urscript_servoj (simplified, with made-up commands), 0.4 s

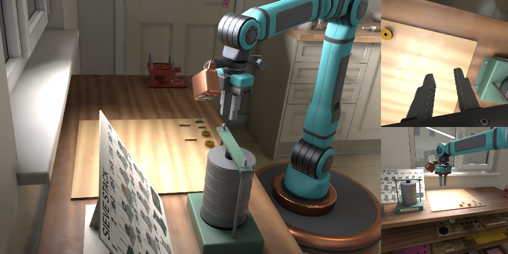R joints -21 -3 100 1 82 6, 590 210 201, -1 1 -100, -27 96 1, 27. Camera 1098 1099 647, -37 -82 -44, -93 37 7
servoj([-0.3741, -0.0457, 1.7524, 0.0097, 1.4340, 0.1036])
rq_move(192)

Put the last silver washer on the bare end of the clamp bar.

servoj([-0.1938, -0.1233, 1.9223, 0.0018, 1.3464, 0.0760])
